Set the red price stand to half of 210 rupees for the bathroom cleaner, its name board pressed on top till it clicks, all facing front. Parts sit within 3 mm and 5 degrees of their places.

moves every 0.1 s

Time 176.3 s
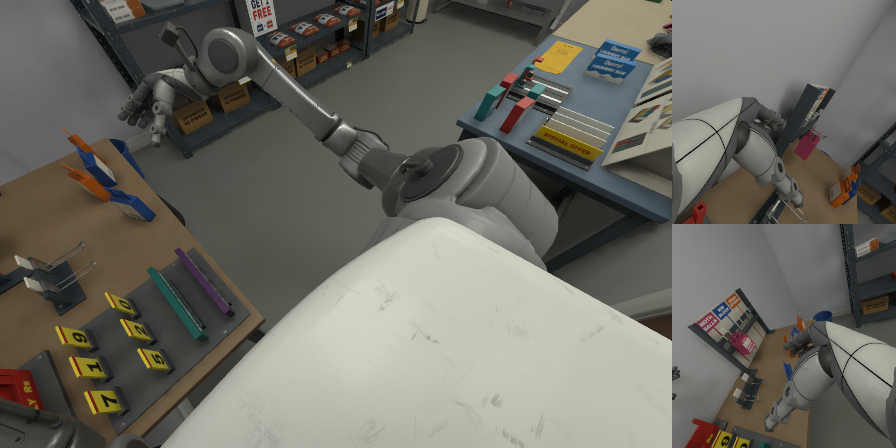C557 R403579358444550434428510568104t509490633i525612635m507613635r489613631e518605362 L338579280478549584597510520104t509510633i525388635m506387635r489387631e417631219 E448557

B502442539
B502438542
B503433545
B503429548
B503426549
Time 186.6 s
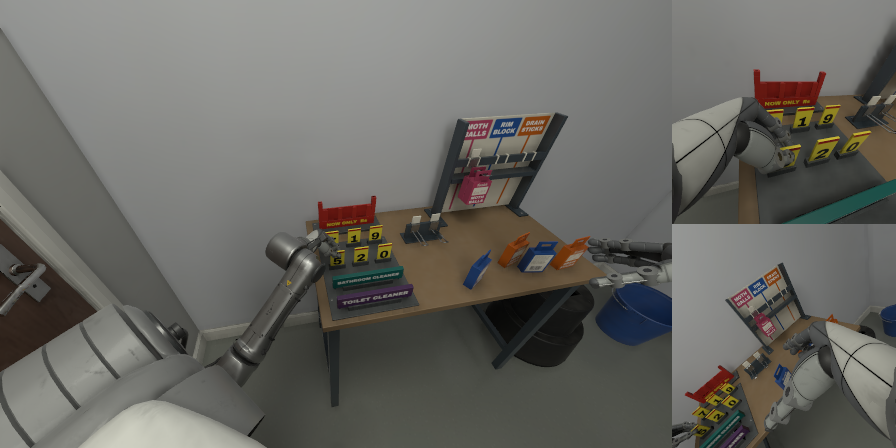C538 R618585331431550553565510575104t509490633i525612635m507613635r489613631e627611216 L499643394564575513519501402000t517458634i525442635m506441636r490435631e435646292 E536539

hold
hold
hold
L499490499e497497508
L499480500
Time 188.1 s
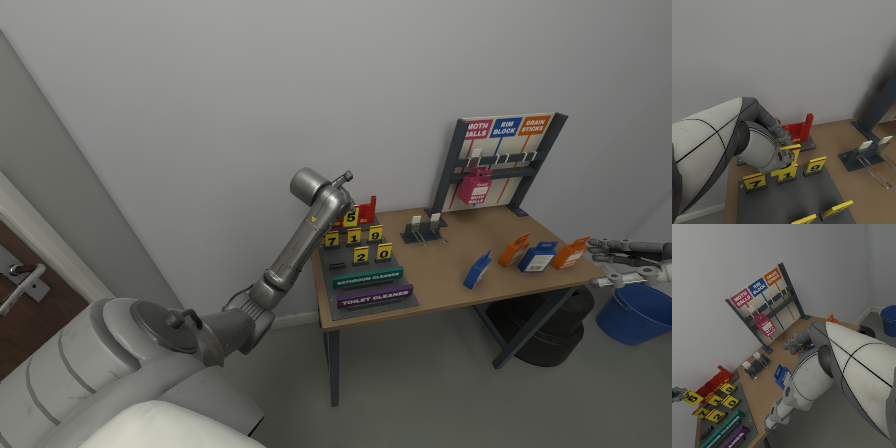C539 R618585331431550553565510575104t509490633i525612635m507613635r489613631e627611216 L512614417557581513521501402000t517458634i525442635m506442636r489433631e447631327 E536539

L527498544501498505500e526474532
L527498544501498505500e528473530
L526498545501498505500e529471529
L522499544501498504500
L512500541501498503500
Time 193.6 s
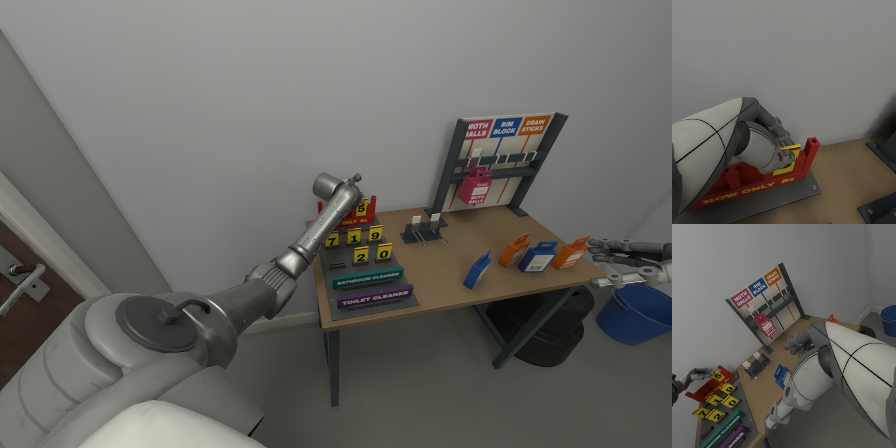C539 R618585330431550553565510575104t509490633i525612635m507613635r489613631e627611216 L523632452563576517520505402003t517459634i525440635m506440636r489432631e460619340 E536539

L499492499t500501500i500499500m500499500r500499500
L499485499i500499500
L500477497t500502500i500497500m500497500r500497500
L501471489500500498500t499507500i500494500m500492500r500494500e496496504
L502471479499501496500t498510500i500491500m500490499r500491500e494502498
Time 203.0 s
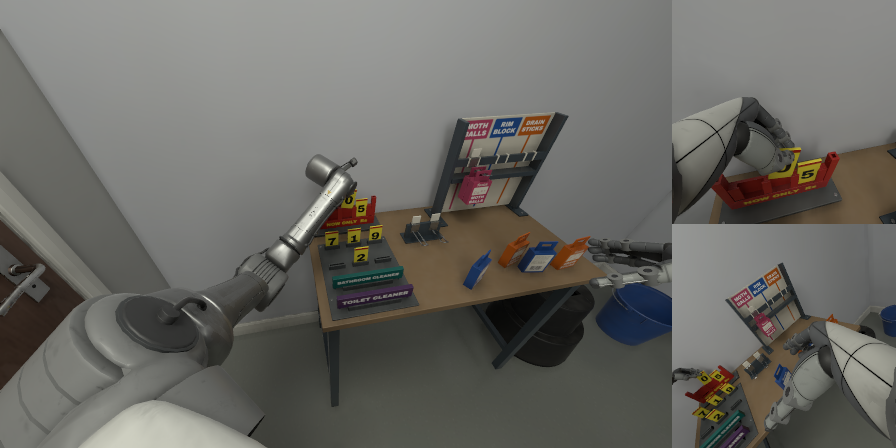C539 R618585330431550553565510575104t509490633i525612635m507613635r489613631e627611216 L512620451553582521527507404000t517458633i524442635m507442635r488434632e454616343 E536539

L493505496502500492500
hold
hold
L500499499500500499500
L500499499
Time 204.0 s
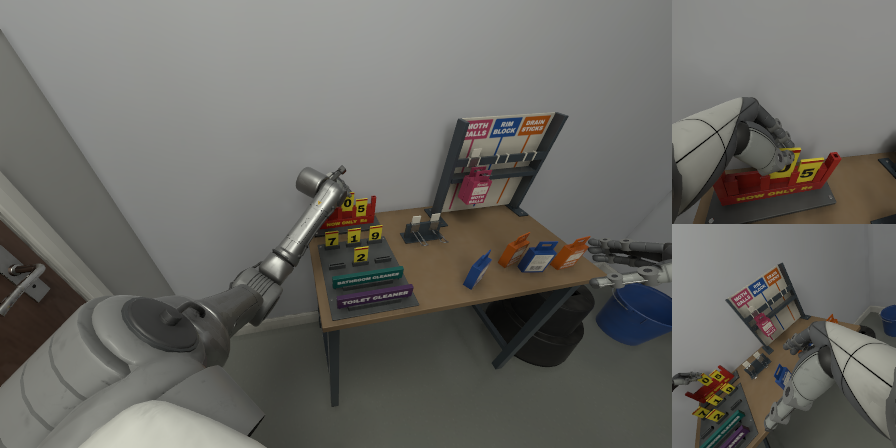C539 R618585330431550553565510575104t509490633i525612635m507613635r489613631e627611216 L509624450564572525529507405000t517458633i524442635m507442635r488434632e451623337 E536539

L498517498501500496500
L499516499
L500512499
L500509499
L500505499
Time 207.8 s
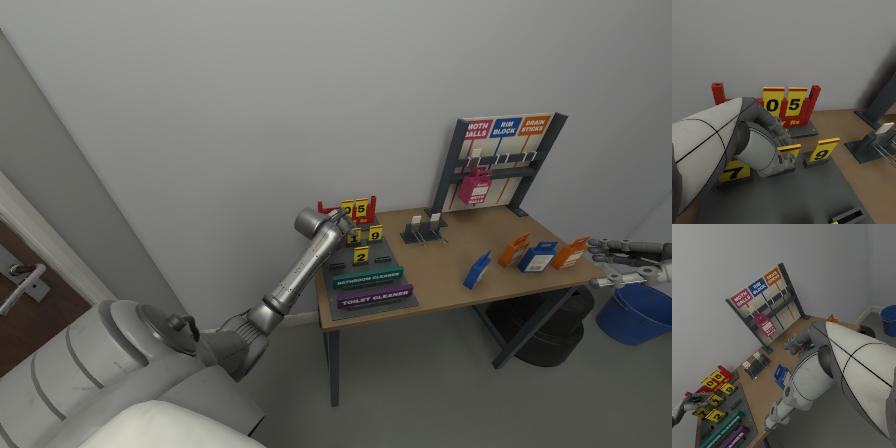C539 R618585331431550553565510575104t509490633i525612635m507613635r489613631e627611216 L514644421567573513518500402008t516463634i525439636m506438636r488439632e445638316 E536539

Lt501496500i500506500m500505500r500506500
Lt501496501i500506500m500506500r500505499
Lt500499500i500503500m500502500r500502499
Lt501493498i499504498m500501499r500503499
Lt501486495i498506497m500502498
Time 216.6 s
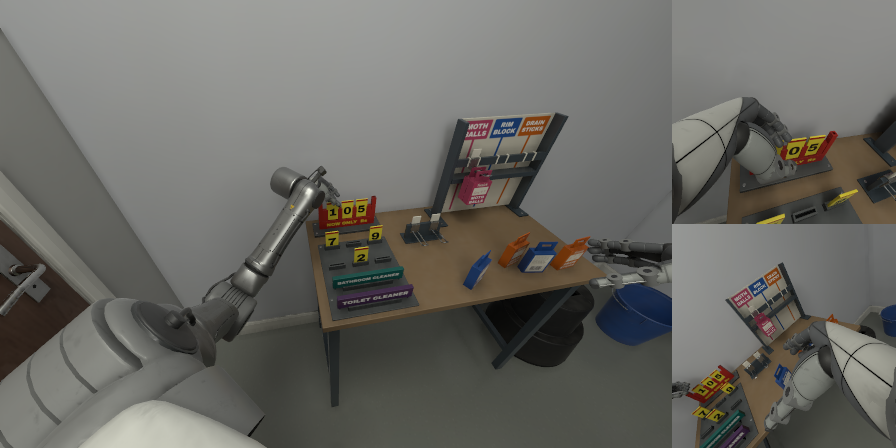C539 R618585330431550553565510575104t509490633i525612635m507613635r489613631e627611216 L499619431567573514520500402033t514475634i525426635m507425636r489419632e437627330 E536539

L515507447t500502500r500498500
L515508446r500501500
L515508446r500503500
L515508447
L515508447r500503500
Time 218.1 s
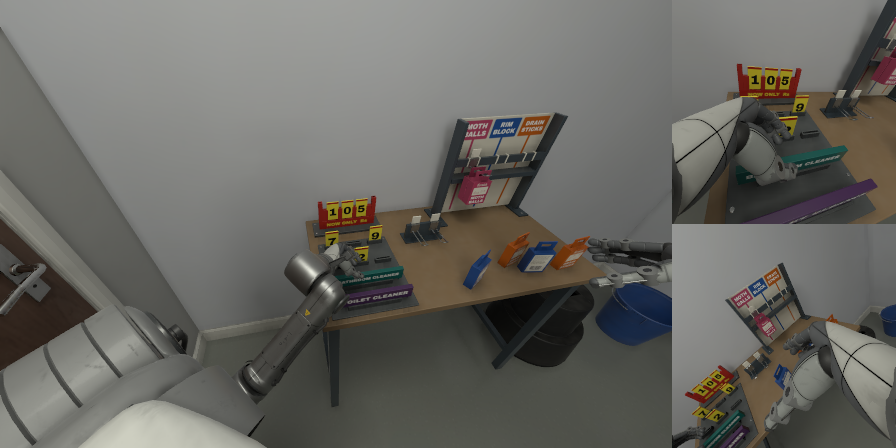C538 R618585331431550553565510575104t509490633i525612635m507613635r489613631e627611217 L515640376567573513519500402040t514477634i525421636m507421635r489420632e439649284 E536539

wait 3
L499500500
hold
hold
L499499500
hold
L500500500t500498500i500502500m500502500r500503500
L504506500t501495500i500505500m500505500r500506500
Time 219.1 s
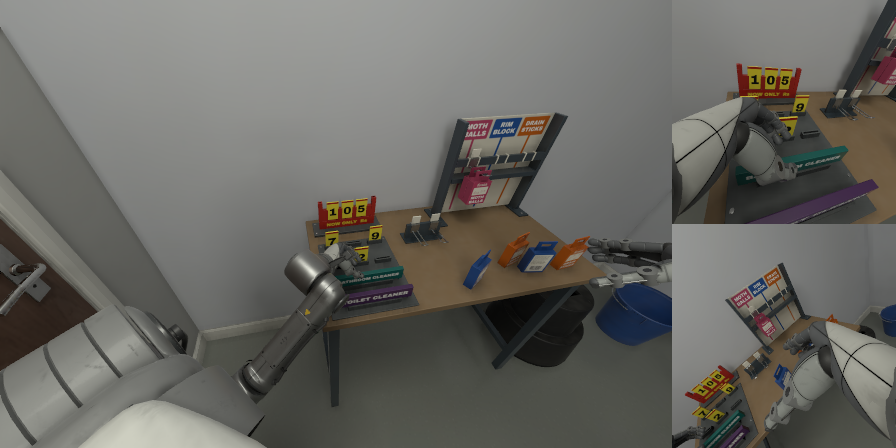C538 R618585331431550553565510575104t509490633i525612635m507613635r489613631e627611217 L515640376567573513519500402038t514476634i525422636m507422635r489422632e439649284 E536539

L510513501t501495500i500505500m500505500
L514519502t501495500i500506500m500505500r500506500e501500501
L516521503t501496500i500506500m500505500r500506500e495498506
L512518502t501496500i500506500m500505500r500506500e497499505
L508512501t501496500i500506500m500505500r500506500
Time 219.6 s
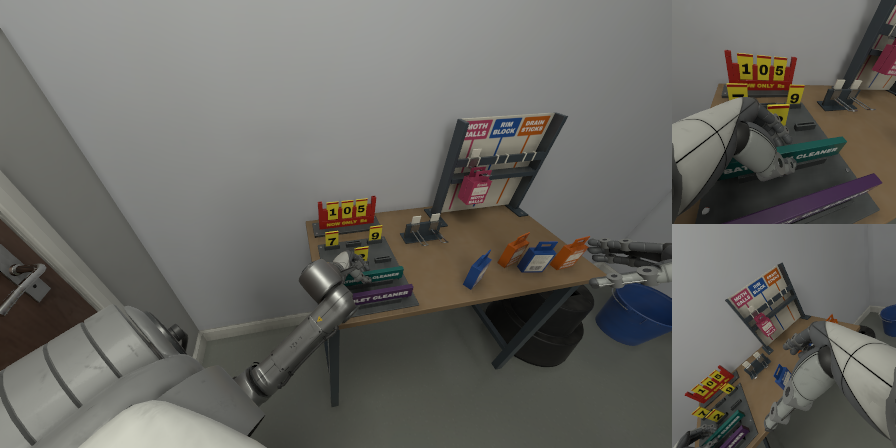C538 R618585331431550553565510575104t509490633i525612635m507613635r489613631e627611216 L522649377567574513519500402022t515469634i525432636m507431635r489432632e439648285 E536539

L504506500t501496500i500506500m500505500r500506500
Lt501496500i500506500m500505500r500506500
Lt501496500i500506500m500505500r500501499
Lt501496500i500506500m500505500
Lt500501500i500501499m500505500
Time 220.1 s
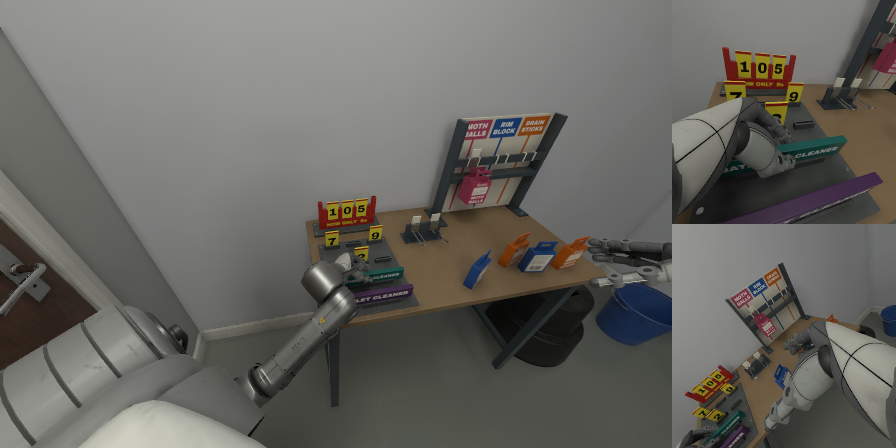C538 R618585331431550553565510575104t509490633i525612635m507613635r489613631e627611217 L522650378567573513519500402011t516465635i526439637m507438636r489435631e440649285 E536539

Lt500497500i499503499m500501500
Lt502481494i498511496m500504498r500502500
Lt504465485i496520492m499508495r500503499
Lt506456476i495526487m499513493r500506498
Lt506458478
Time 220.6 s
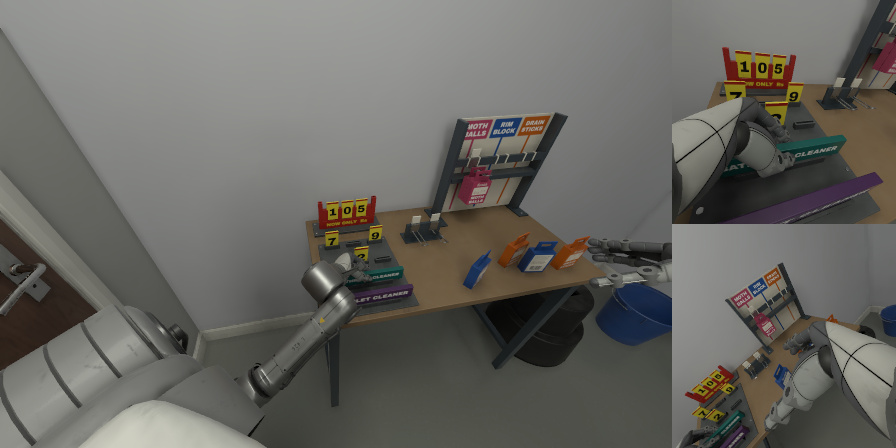C538 R618585331431550553565510575104t509490633i525612635m507613635r489613631e627611217 L522650378567573513519500402008t517462634i525439636m506438635r489436631e440649285 E536539

Lt505459478i496528486m499514493
Lt505459478
Lt505459478
Lt505459478
Lr499500501
Li497518493r499501502
Lr498501502
hold
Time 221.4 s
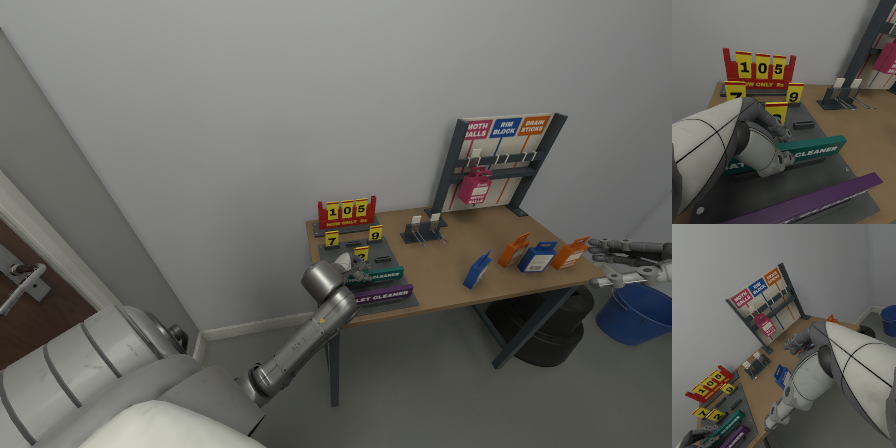C538 R618585331431550553565510575104t509490633i525612635m507613635r489613631e627611217 L522650378567573513519500402008t517461634i527438637m506437636r488436632e440649285 E536539

Li495520492r499502499
Lr500503498
hold
hold
hold
hold
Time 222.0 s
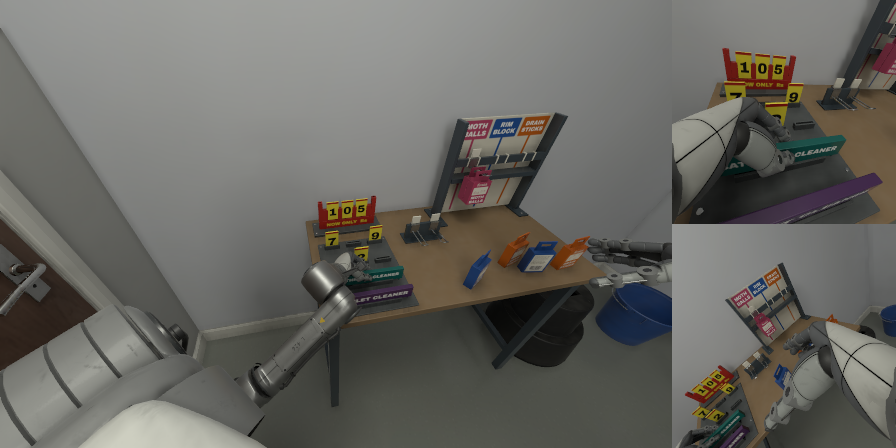C538 R618585331431550553565510575104t509490633i525612635m507613635r489613631e627611217 L522650378567573513519500402008t517461634i525437637m505437636r488436632e440649285 E536539

L499491499
L499479499
L500464500r501501499
L499454502r502501499e506494528
L498448506r503501499e507491537
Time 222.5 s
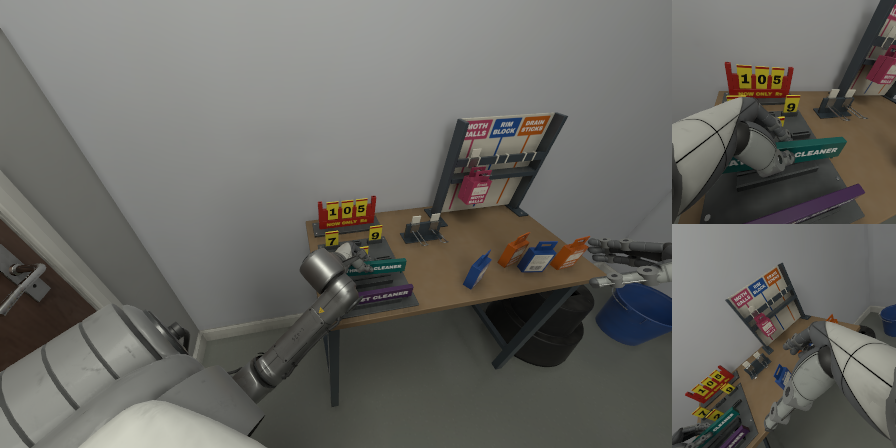C538 R618585331431550553565510575104t509490633i525612635m507613635r489613631e627611217 L522638378567573513519500402008t517460633i525437637m505437636r489436631e442648291 E536539

L496447514r502502499
L494455528i497518493r501503499
L491468542r499504499
L489480551499500499500
L488488555
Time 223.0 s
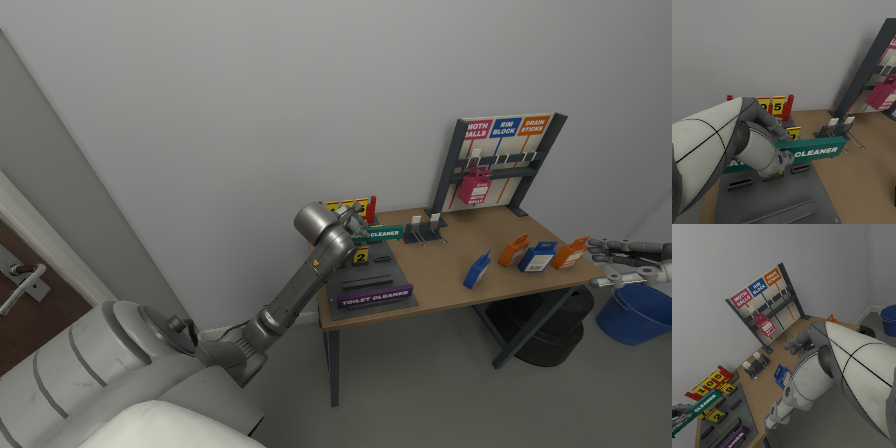C538 R618585331431550553565510575104t509490633i525612635m507613635r489613631e627611216 L519619394567573512519499402008t517460633i525436637m505437636r490436631e445640313 E536539

L487492556
L487492557500500500500e497477536
L488492556e498475535
L487492556500499500500
L488494556500499500500
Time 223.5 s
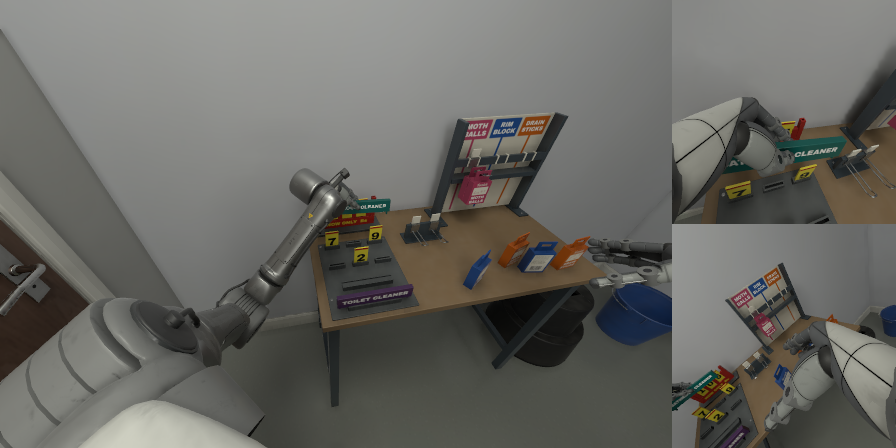C539 R618585331431550553565510575104t509490633i525612635m507613635r489613631e627611216 L514615423567573510518497402008t517460633i525436637m505437636r489436631e444628331 E536539

L488495554500499500500
L489497550
L490501543
L493505532
L495507521
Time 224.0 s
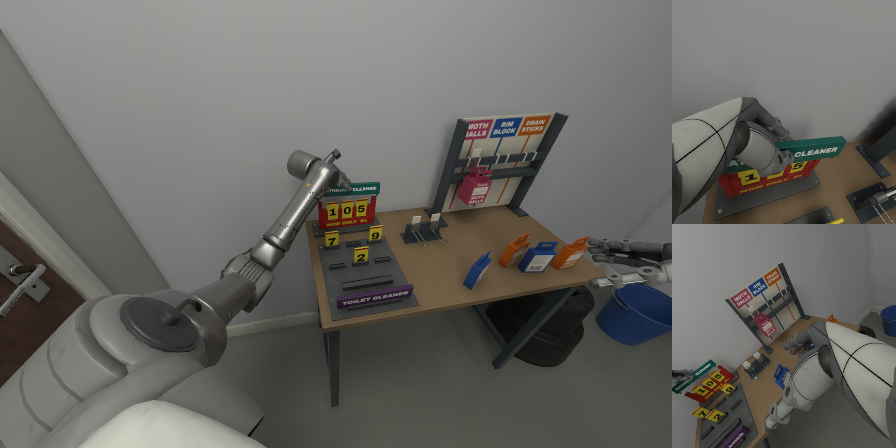C539 R618585330431550553565510575104t509490633i525612635m507613635r489613631e627611216 L509614447567573510518496402007t517460633i525436637m505437636r489436631e447616343 E536539

L497506510
L498503503
hold
hold
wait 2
L500499498
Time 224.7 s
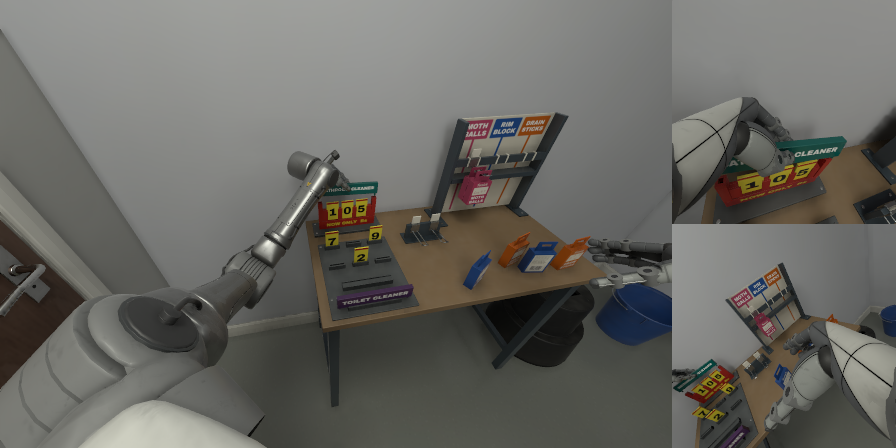C539 R618585330431550553565510575104t509490633i525612635m507613635r489613631e627611216 L508616450567573511519497402007t517460633i525436637m505437636r489436631e447615344 E536539

L501499498
hold
hold
hold
L499499497504499500500
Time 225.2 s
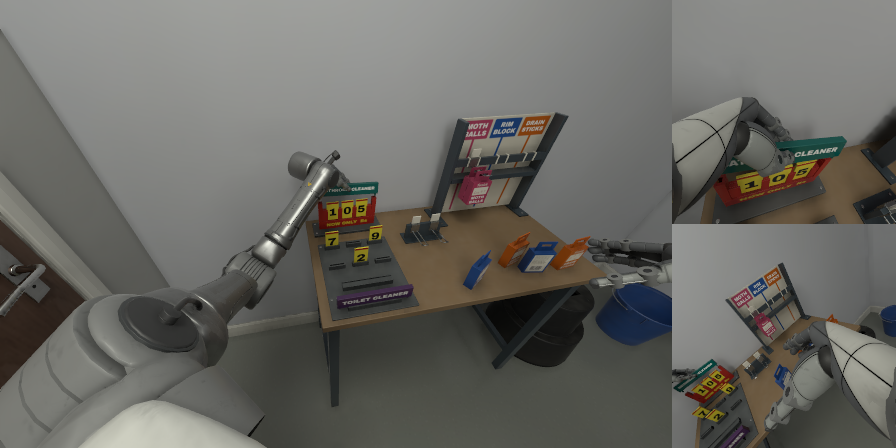C539 R618585330431550553565510575104t509490633i525612635m507613635r489613631e627611216 L509616450567573511519498402007t517460633i525436637m505437636r489436631e448615344 E536539

L499500496508497500500
L500501495510496500500
L500500496509497501500
L501502497506498500500
L500503498
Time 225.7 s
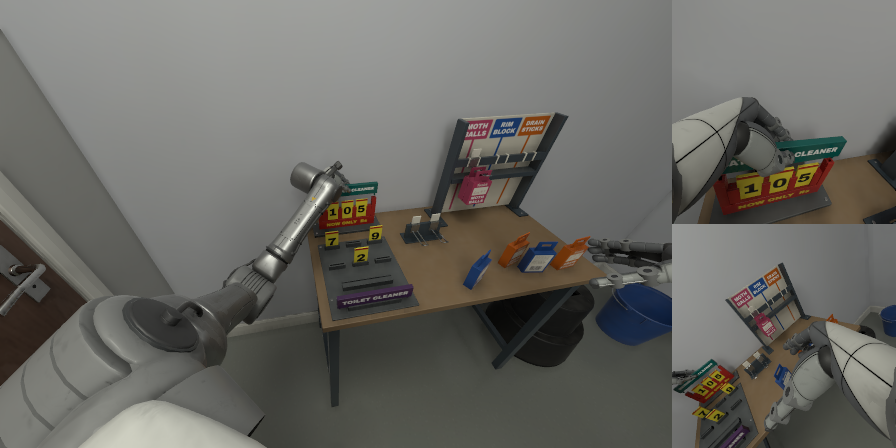C539 R618585330431550553565510575104t509490633i525612635m507613635r489613631e627611216 L509617449566571524524511403007t517460633i525436637m505437636r489436631e448621338 E536539

L500504499
L499503499
L500503499
L500503499
L500503499
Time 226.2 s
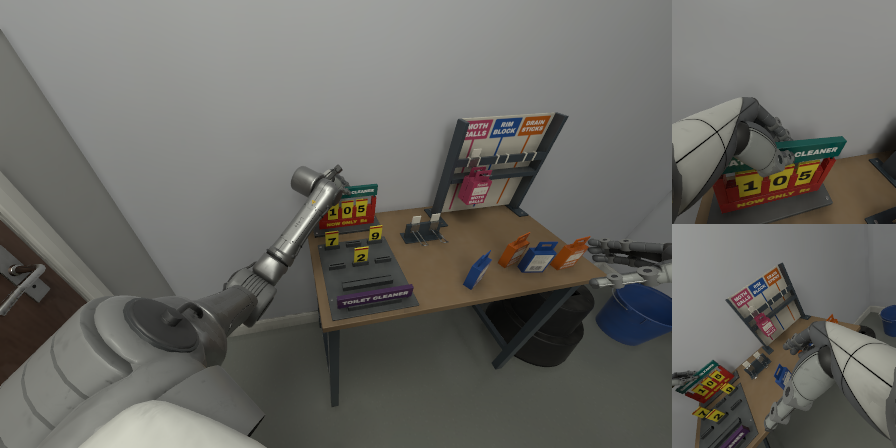C539 R618585330431550553565510575104t509490633i525612635m507613635r489613631e627611216 L509620449566571524524511403007t517460633i525436637m505437636r489436631e448622337 E536539

L499504499
hold
hold
hold
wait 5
L499502499
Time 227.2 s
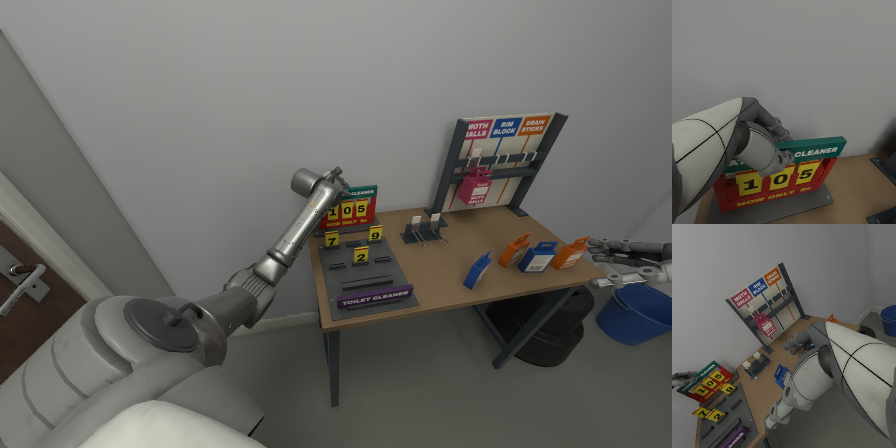C539 R618585330431550553565510575104t509490633i525612635m507613635r489613631e627611216 L509621449566571524524511403007t517460633i525436637m505437636r489436631e448623337 E536539

L499506499
L500508498
L500509498
L500512499
L500515499i497517494r498502500
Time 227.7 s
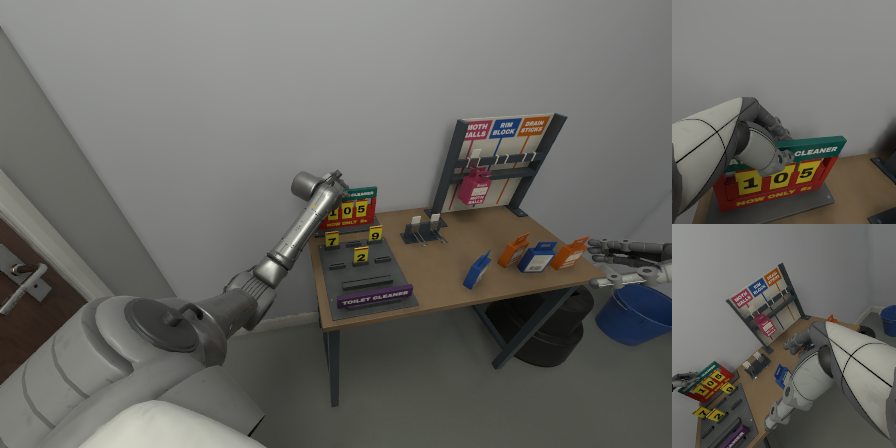C538 R618585331431550553565510575104t509490633i525612635m507613635r489613631e627611217 L509623450566570525524512404007t517459633i526435637m506436636r489436632e448624337 E536539

Lr498502499
L500515500i497517494r498503499
Lr499505498
Lr501507497
L499513500r502508497
L499508500
L499502500
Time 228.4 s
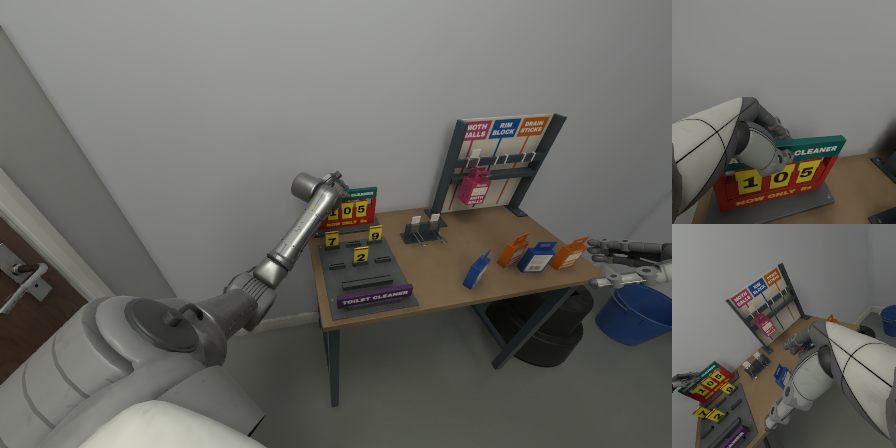C538 R618585331431550553565510575104t509490633i525612635m507613635r489613631e627611217 L509623450566570525524513404007t517458633i526435637m506435636r489435632e448624337 E536539

L499498500r500502500
L499495500r500503499
L499495499r500504499
L499495499r501506498
Lr501507497
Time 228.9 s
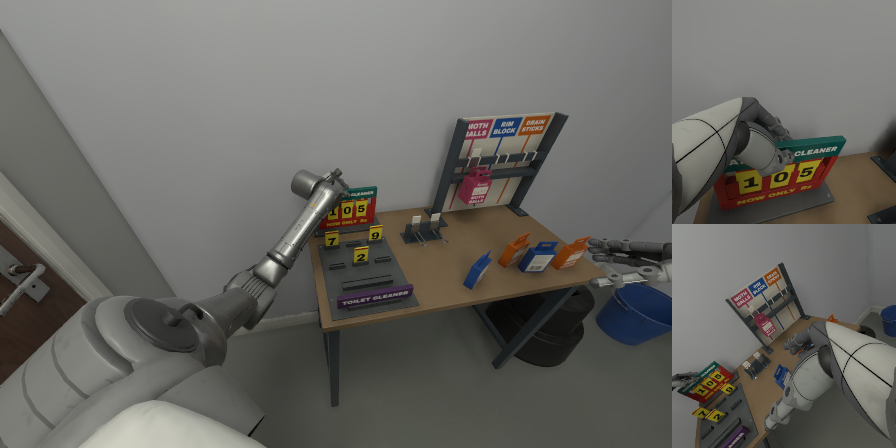C539 R618585330431550553565510575104t509490633i525612635m507613635r489613631e627611216 L509622449566571524524511403008t517459633i525435637m505436636r489435632e448623336 E536539

Lr501508496
Lt506471486i498513496m500512495r500507497
L499497499t502489497i499504499m500504499r500502499
L499498499t500500499i500499500m500499500r500499501
Lt500500499
L500498499i500499500m500499500r500498500
L500490499t500499500i500499500m500499500
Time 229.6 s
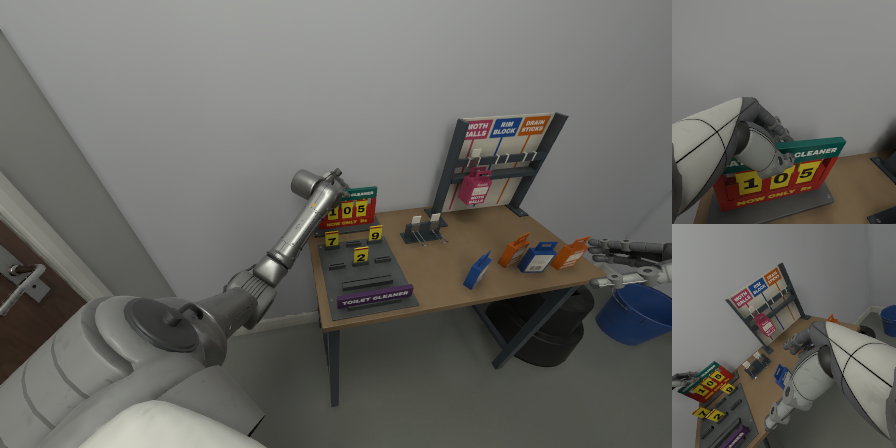C539 R618585330431550553565510575104t509490633i525612635m507613635r489613631e627611216 L509622449566571524524511403012t517462633i525433637m505434637r489434632e448623336 E536539

L499480498t500501500i500497500m500497500r500496500
L498470497t499506500i500494499m500494499r500494500e497490510
L496467492t498511500i500492498m501492499r500492500e494490509
L486471479t498512500i500492498m501491499r500491499
L476477465t498512501i500491499m501490500r500490499
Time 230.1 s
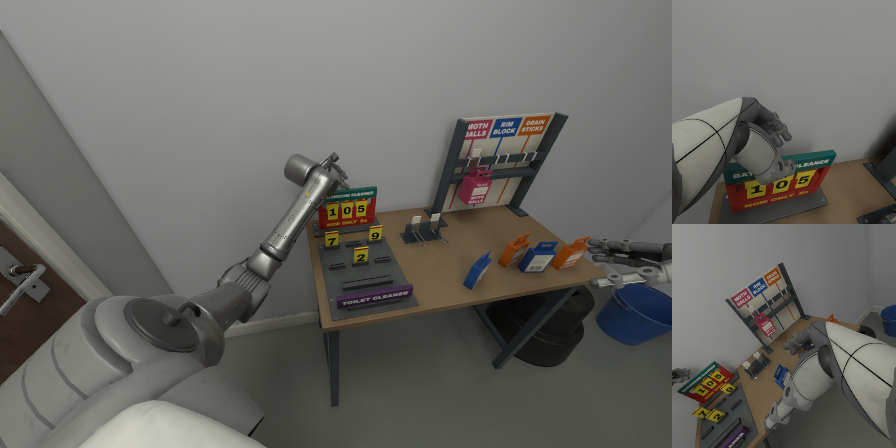C539 R618585330431550553565510575104t509490633i525612635m507613635r489613631e626611216 L504608443566571525524511404033t515474633i525424635m506424635r489424632e444620338 E536539

L470482456t498511501i500491500m500490500r500490500
L469483453t498509501i500491500m500491500r500491500
L469483453t499505500m500495500r500495500
L470484454
L471484455
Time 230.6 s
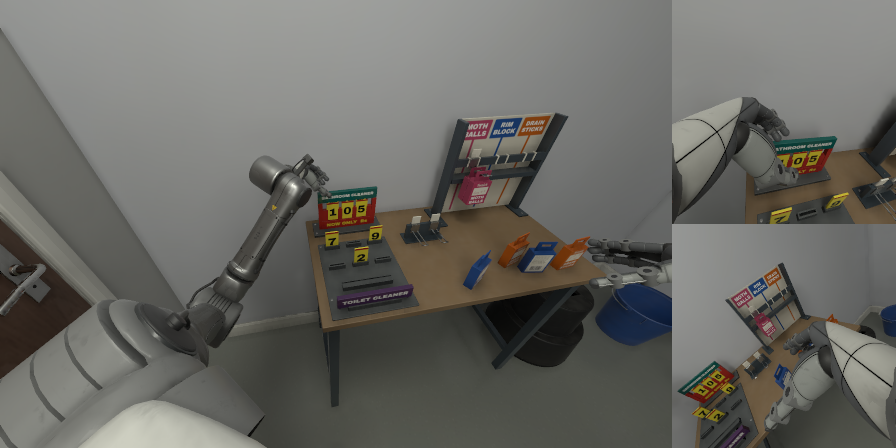C539 R618585331431550553565510575104t509490633i525612635m507613635r489613631e627611216 L489599421566571525524512404054t513484634i525414635m506414636r489414631e430627328 E536539

L472485457
L477488466
L484492476e483499492
L492496487
L497498495
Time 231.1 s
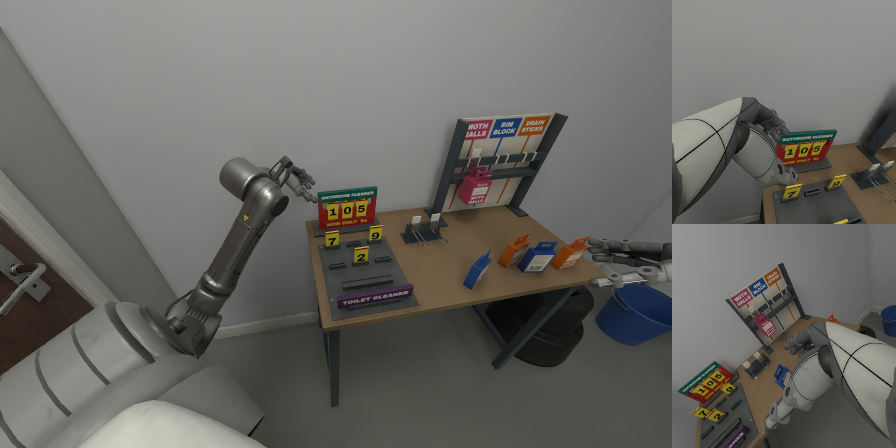C538 R618585331431550553565510575104t509490633i525612635m507613635r489613631e627611216 L481595408566571525524511404054t513484634i525414635m506414636r489414631e420628321 E536539

hold
hold
hold
hold
hold
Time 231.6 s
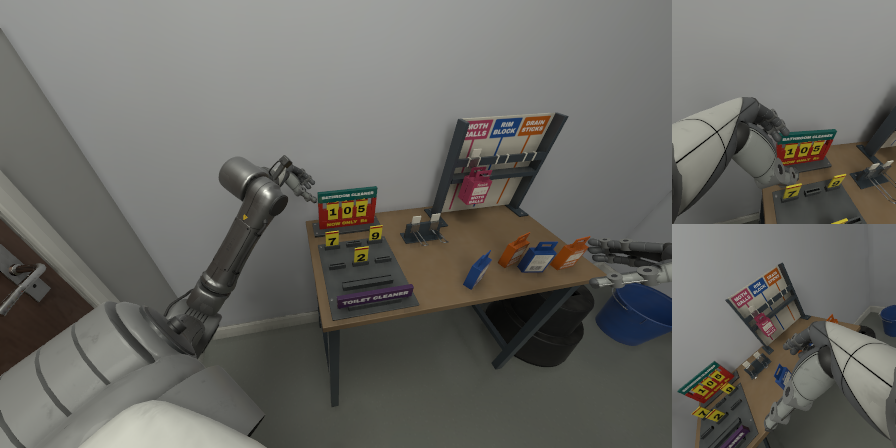C539 R618585331431550553565510575104t509490633i525612635m507613635r489613631e627611216 L481595408566571524524511403054t513484634i525414635m506414636r489414631e420628321 E536539

hold
hold
hold
hold
hold
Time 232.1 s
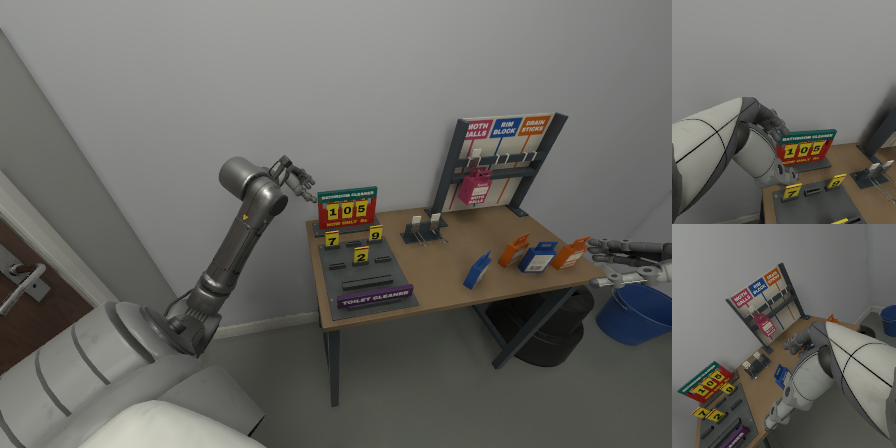C539 R618585331431550553565510575104t509490633i525612635m507613635r489613631e627611216 L481595408566571524524511403054t513484634i525414635m506414636r489414631e420628321 E536539

done
